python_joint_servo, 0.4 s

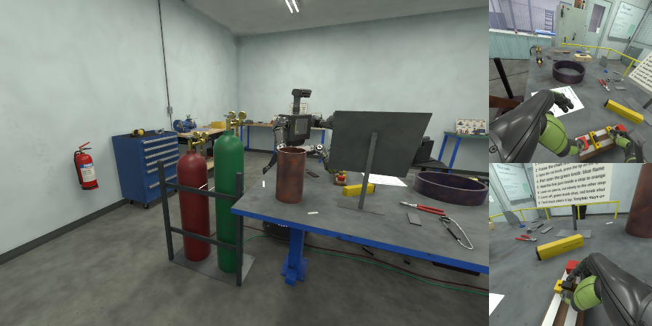R joints 47 31 -43 80 8 -62 107, 696 -251 951, 59 35 -72, 55 -83 5, 7, tips 18 31 124, 17 62 126, 7 45 63, -10 43 56, -22 42 51. L joints 81 14 -70 100 32 -88 124, 573 -61 1138, 39 -59 -71, -83 -55 1, 63, tips 15 -8 124, 24 -85 126, 6 -86 125, -10 -40 66, -22 -39 60. Torso joints 458. Base. Camera 1421 -1469 1402, -81 52 -29, 54 84 1
right.servo_j([0.813, 0.537, -0.744, 1.404, 0.136, -1.075, 1.876])
right.gripper.move(0.007)
right.move_thumb(0.018, 0.031, 0.124)
right.move_index(0.017, 0.062, 0.126)
right.move_middle(0.007, 0.045, 0.063)
right.move_ring(-0.010, 0.043, 0.056)
right.move_little(-0.022, 0.042, 0.051)
left.servo_j([1.416, 0.248, -1.222, 1.741, 0.562, -1.533, 2.171])
left.gripper.move(0.063)
left.move_thumb(0.015, -0.008, 0.124)
left.move_index(0.024, -0.085, 0.126)
left.move_middle(0.006, -0.086, 0.125)
left.move_ring(-0.010, -0.040, 0.066)
left.move_little(-0.022, -0.039, 0.060)
torso.move(0.458)
base.move(0.000, 0.000, 0.000)

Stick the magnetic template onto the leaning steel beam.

right.servo_j([0.843, 0.588, -0.700, 1.528, 0.205, -1.198, 1.825])
right.gripper.move(0.018)
right.move_thumb(0.015, 0.023, 0.124)
right.move_index(0.015, 0.070, 0.125)
right.move_middle(0.007, 0.043, 0.073)
right.move_ring(-0.010, 0.042, 0.064)
right.move_little(-0.021, 0.039, 0.058)
left.servo_j([1.418, 0.249, -1.222, 1.750, 0.561, -1.540, 2.175])
left.move_index(0.024, -0.086, 0.126)
left.move_ring(-0.010, -0.039, 0.065)
left.move_little(-0.021, -0.039, 0.059)
